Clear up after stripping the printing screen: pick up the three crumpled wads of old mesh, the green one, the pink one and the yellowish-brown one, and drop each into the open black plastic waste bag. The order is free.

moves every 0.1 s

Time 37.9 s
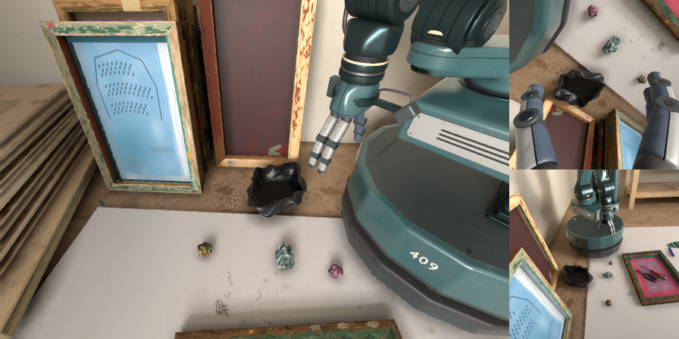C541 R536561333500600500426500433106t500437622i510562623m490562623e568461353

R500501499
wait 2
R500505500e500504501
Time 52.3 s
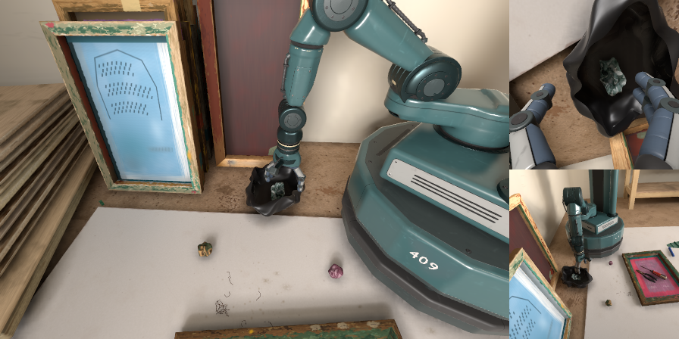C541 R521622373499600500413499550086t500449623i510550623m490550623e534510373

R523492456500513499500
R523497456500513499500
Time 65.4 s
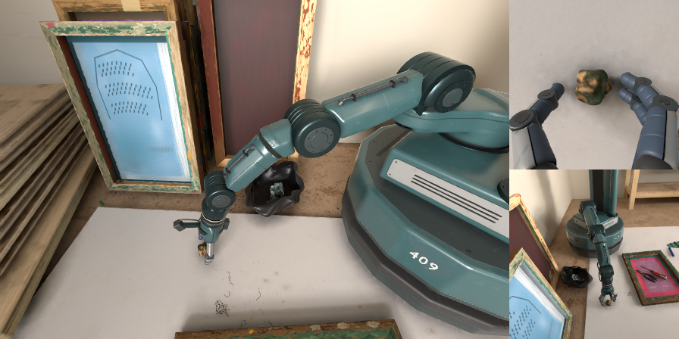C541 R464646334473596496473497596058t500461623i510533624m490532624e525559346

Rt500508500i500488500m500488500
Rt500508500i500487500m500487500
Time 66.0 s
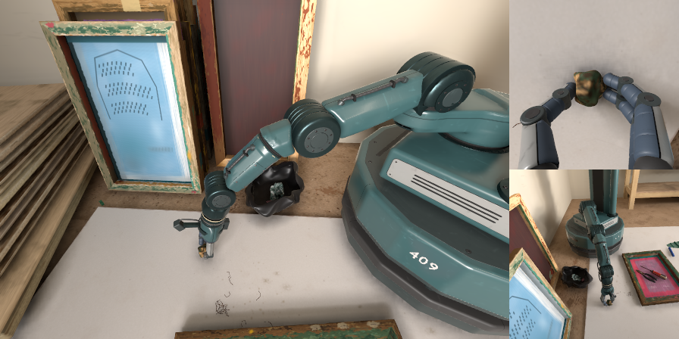C541 R464645334473596495473497596025t500477623i510516624m490516624e525559346

R500502500t500510497i500489497m500489497
Rt500518492i500481493m500482493
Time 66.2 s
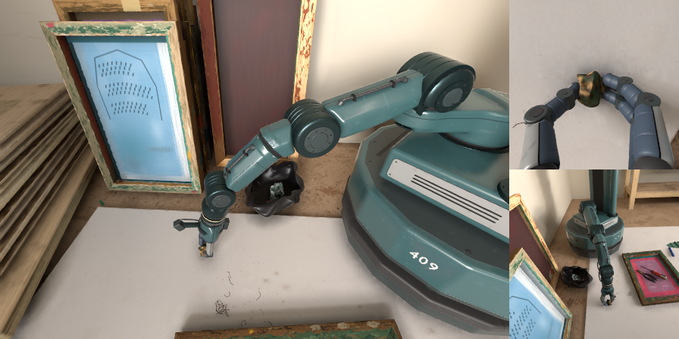C541 R464646334473596495473497596019t500481622i510515623m490513623e525559346

Rt500523489i500476490m500478491
Rt500518491i500482492m500483493
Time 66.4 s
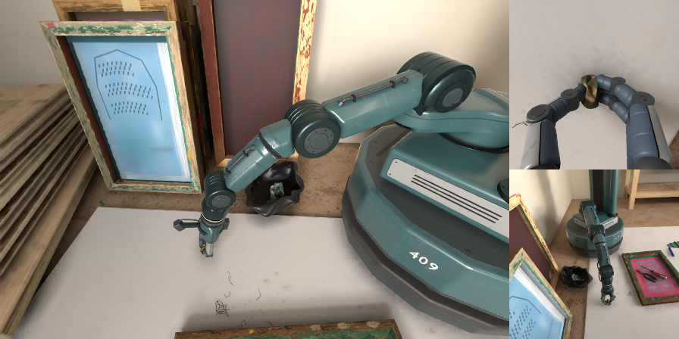C541 R464646334473596495473497596003t500489619i510506621m490505620e525559346

Rt500511495i500488495m500489496
Rt500507498i500491497m500492498
Rt500504499i500494498m500495498
Rt500501501i500496499m500497499
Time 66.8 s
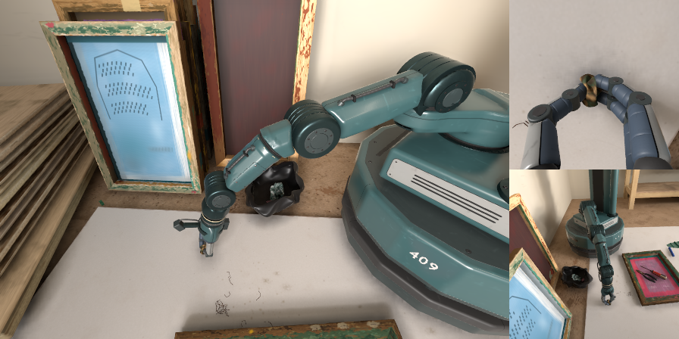C541 R463646334472596495473497596004t500487620i510506622m490505622e525559346

Rt500500501i500497499m500498499
Rt500500501i500497500m500498500
Rt500500501i500498500m500499500
hold
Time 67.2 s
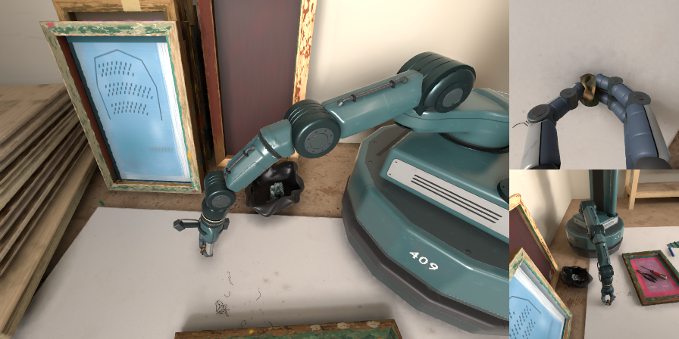C541 R464646334473596495473497596007t500484622i510506623m490506623e525559346

Rt500501500
R501498500m500499500
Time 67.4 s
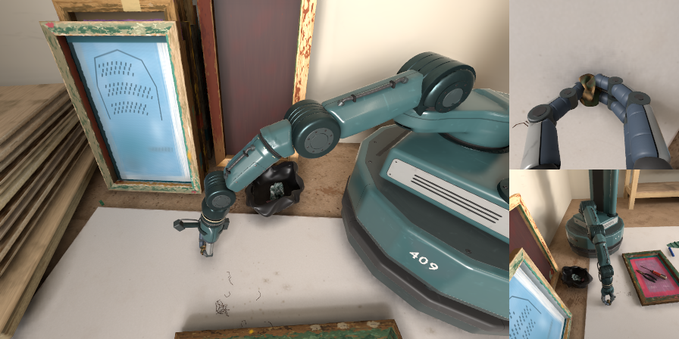C541 R464646334473596495473497596008t500484622i510506623m490506623e525559346

R501492500500500499500t500501500
R501483501i500499500
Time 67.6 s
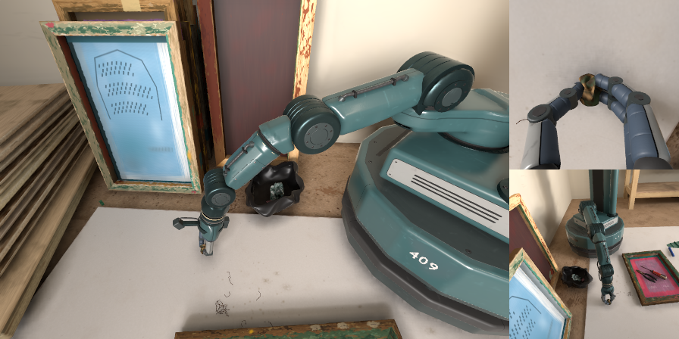C541 R464643334473596495473497596008t500484622i510506623m490506623e525557346

R503474502t500501500
R507464504
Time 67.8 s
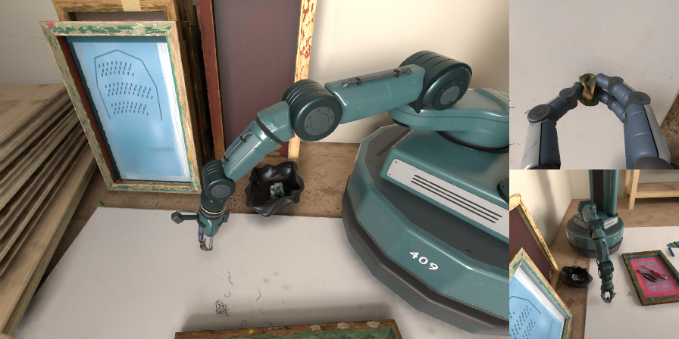C541 R465637334473596495473497596009t500483623i510507624m490506623e524549347

R510457508501500499500
R515455513501500498500e509451515
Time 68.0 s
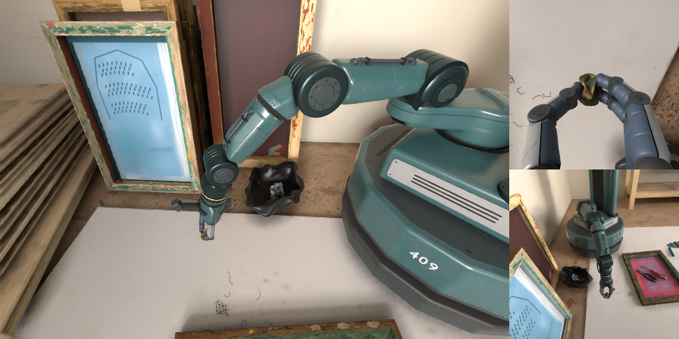C541 R467627337473596496473497596009t500483623i510507624m490506623e524538349

R520458518
R525463523500500498500
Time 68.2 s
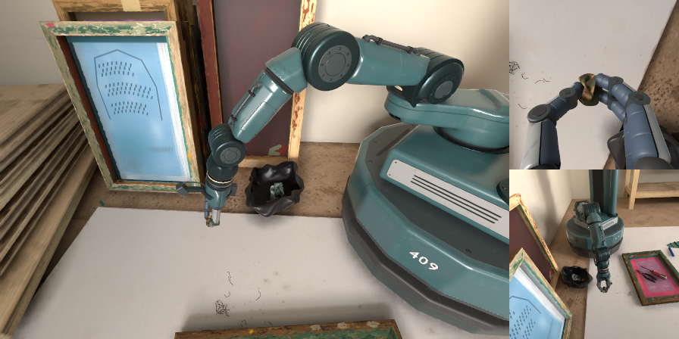C541 R471618341474597496473497596009t500483623i510507624m490506623e527528353

R530470528
R534478532500499498500m500499500
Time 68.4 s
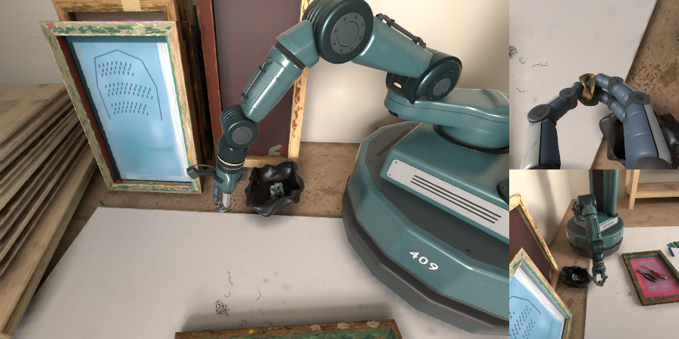C541 R478611347475597496473497596009t500483623i510507624m490506623e531519358

R536487534t500501499
R537496535501500498500
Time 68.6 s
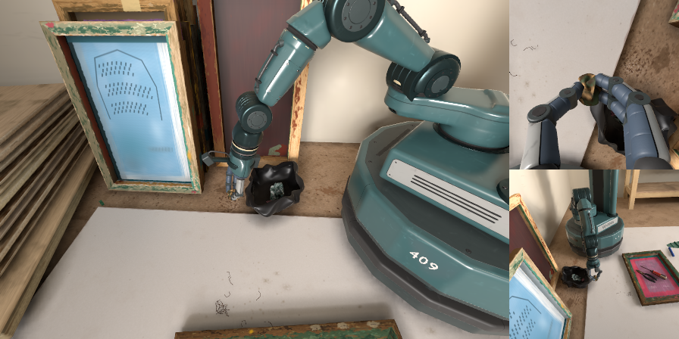C541 R486609355476597496472497596009t500483623i510507624m490506623e536512363

R538504536
R537510535500500498500
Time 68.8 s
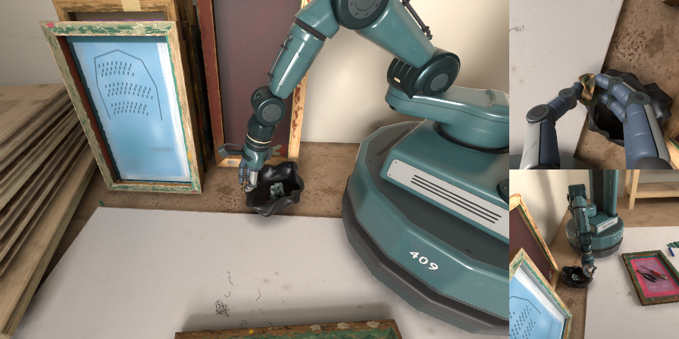C541 R494610363476597496472497596010t500483622i510507624m490506623e539509368

R536516534500500498500
R534523533501500498500
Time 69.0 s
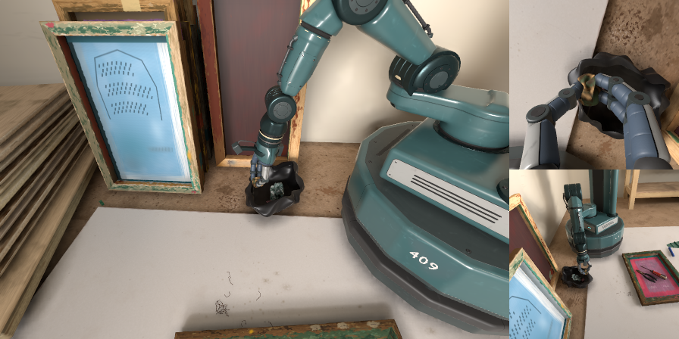C541 R501614370478597496472497596010t500483622i510507624m490506623e541508374

R532528531501500498500
R528530527
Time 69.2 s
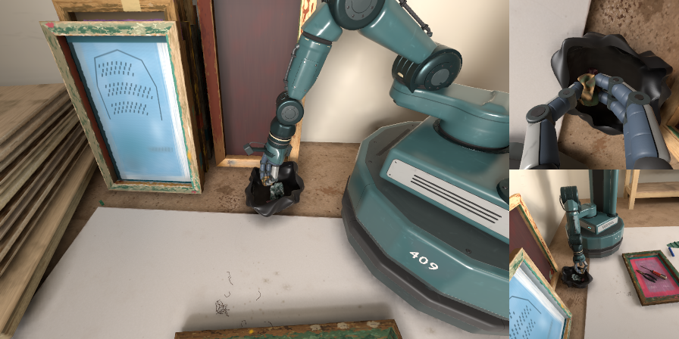C541 R508620377479598497472497596010t500483622i510507624m490506623e542511379

R522530521500500499500
R516527515500500499500
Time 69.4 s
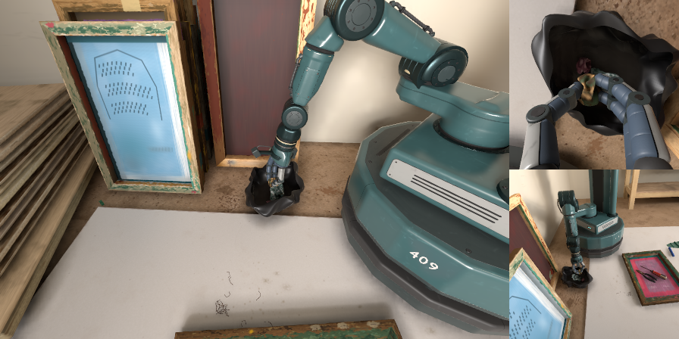C541 R512626381479598496472498596010t500483622i510507624m490506623e545516384

R511521510
R506514506
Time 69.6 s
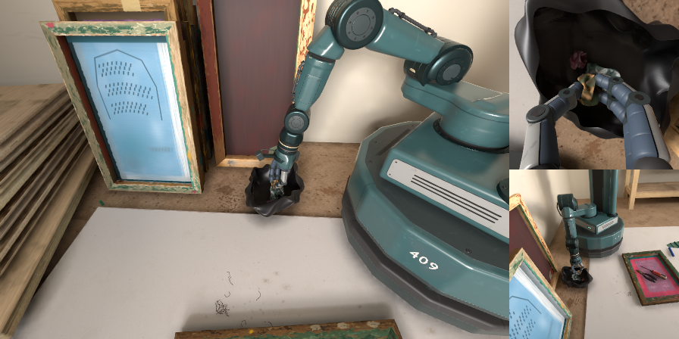C541 R514630383480598497472498596010t500483622i510507624m490506623e547521386

R502507502
hold
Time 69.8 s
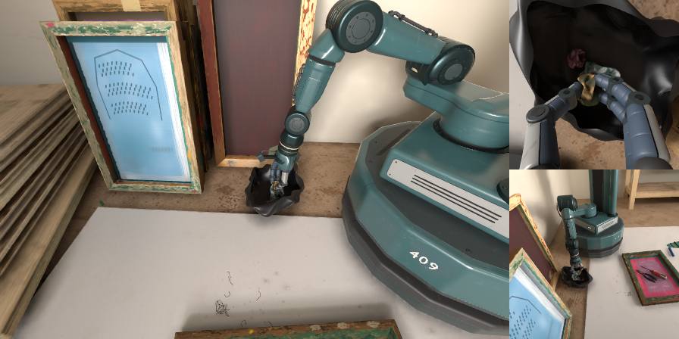C541 R515631383480598496472498596010t500483622i510507624m490506623e548522386

hold
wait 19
R499499500t500499501i500502501m500503501
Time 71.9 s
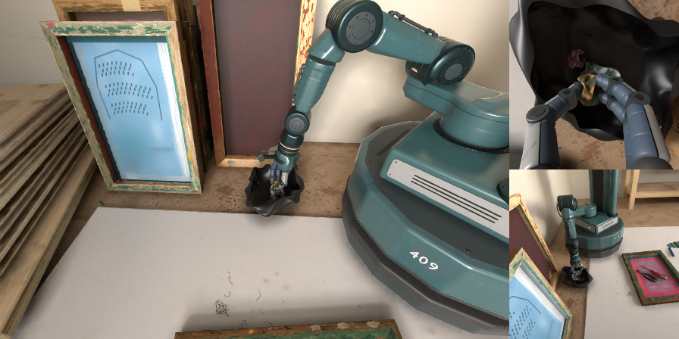C541 R515631383480598496472498596010t500483622i510507624m490506623e548522386

Rt500485502i500519503m500520503
R500498499t500470501i500532502m500539502
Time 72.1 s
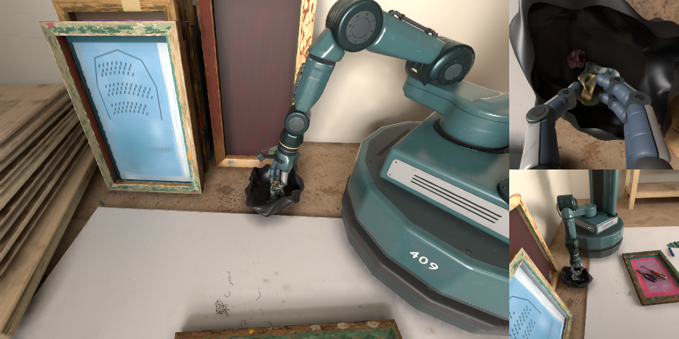C541 R514631383480598496472498596017t500479623i510511625m490510624e548522386

R500496499t500468499i500536500m500541499
R500490500i500529497
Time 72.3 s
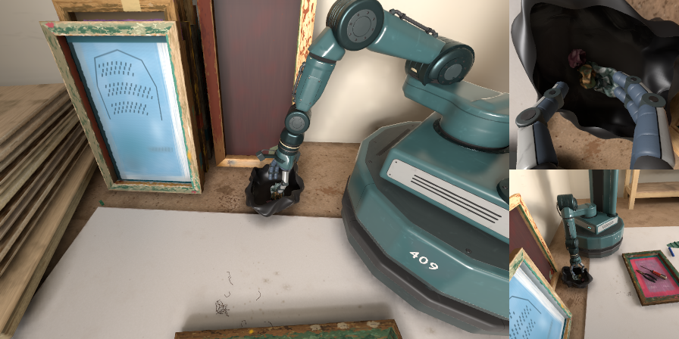C541 R514630383480598496472498596062t500459624i510533627m490536626e548521386

R501482500i500519497m500516497
R505468498
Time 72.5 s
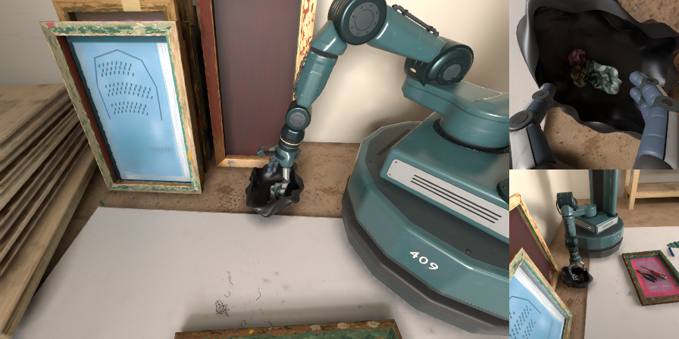C541 R515627383480598496472498596082t500450623i510544625m490547624e549518386

R510458496
R518455495i500502499
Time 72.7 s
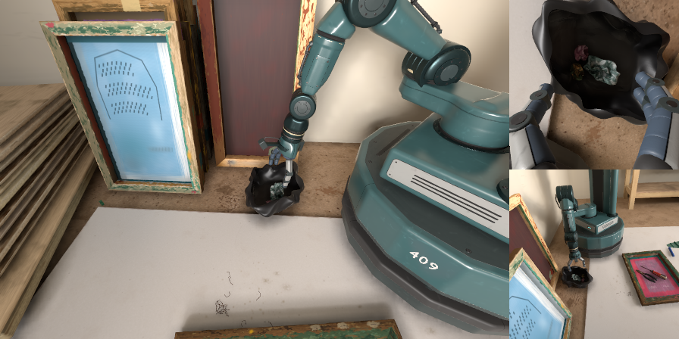C541 R517617383479598496472498596089t500448622i510551624m490551624e551509386

R524460494
R522472494
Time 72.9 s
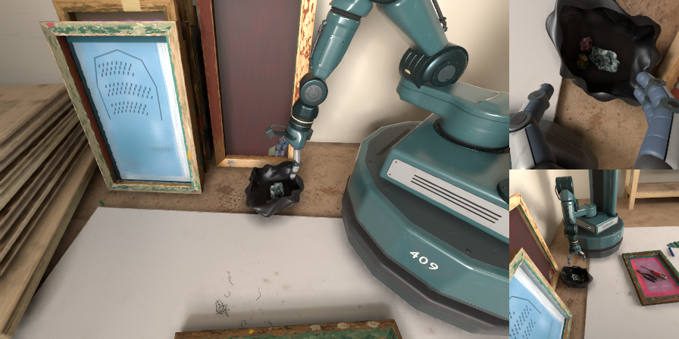C541 R522608381479598496472498596089t500448622i510551623m490552624e557500385

R517484495
R510493497
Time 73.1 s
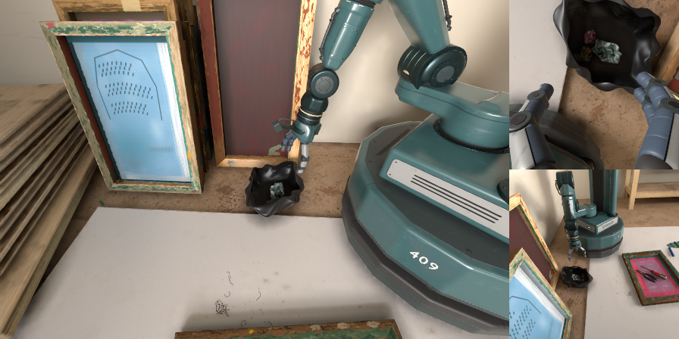C541 R526604381479598496472498596090t500448622i510551623m490552624e561496384

hold
hold
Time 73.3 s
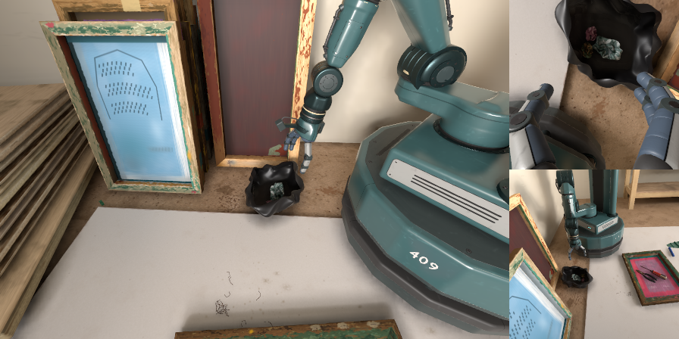C541 R527603380479598496472498596090t500448622i510551623m490552624e562496384

hold
hold
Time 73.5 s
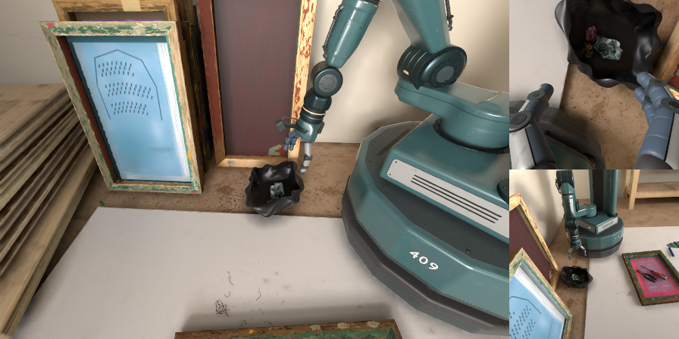C541 R527603380480598496472498596090t500448622i510551623m490552624e562496384

hold
hold
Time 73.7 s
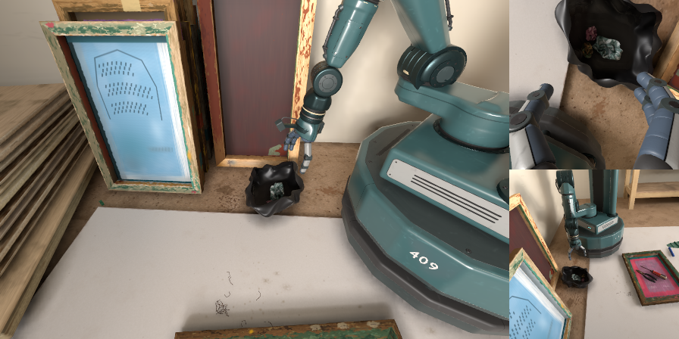C541 R527603380480598496472498596090t500448622i510551623m490552624e562496384

hold
hold
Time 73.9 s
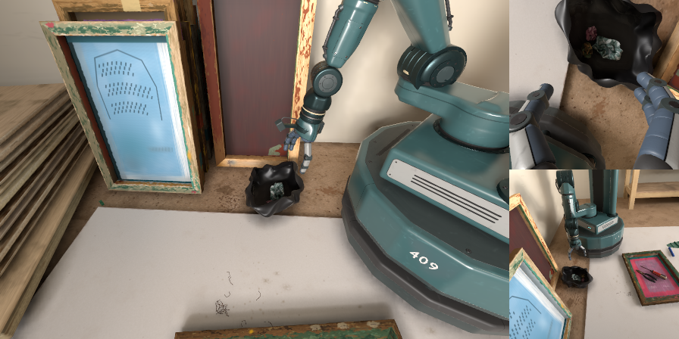C541 R527603380480598496472498596090t500448622i510551623m490552624e561496384

done
